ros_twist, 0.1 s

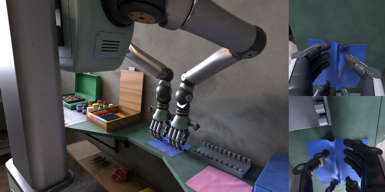R 437 -155 31, -1 1 -100, -99 15 1, 29, tips 0 -25 145, 23 23 146, 0 22 146, -23 22 147. L 452 -37 31, -3 0 -100, 99 -16 -3, 29, tips 0 24 145, 23 -23 146, 0 -23 146, -23 -22 147. Base. Camera -275 -535 454, 74 63 -24, 65 -76 2

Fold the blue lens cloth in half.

right_twist: {linear: {x: 0.003, y: -0.005, z: 0.011}, angular: {x: 0.00, y: 0.00, z: 0.00}}
right_gripper: {position: 0.030}
right_thumb: {thumb_x: 0.000, thumb_y: 0.000, thumb_z: 0.000}
right_index: {index_x: 0.000, index_y: 0.000, index_z: 0.000}
right_middle: {middle_x: 0.000, middle_y: 0.000, middle_z: 0.000}
right_ring: {ring_x: 0.000, ring_y: 0.000, ring_z: 0.000}
left_twist: {linear: {x: 0.013, y: -0.002, z: 0.006}, angular: {x: 0.00, y: 0.00, z: 0.00}}
left_gripper: {position: 0.030}
left_thumb: {thumb_x: 0.000, thumb_y: 0.000, thumb_z: 0.000}
left_index: {index_x: 0.000, index_y: 0.000, index_z: 0.000}
left_middle: {middle_x: 0.000, middle_y: 0.000, middle_z: 0.000}
left_ring: {ring_x: 0.000, ring_y: 0.000, ring_z: 0.000}
cmd_vel: {linear: {x: 0.000, y: 0.000}, angular: {z: 0.00}}
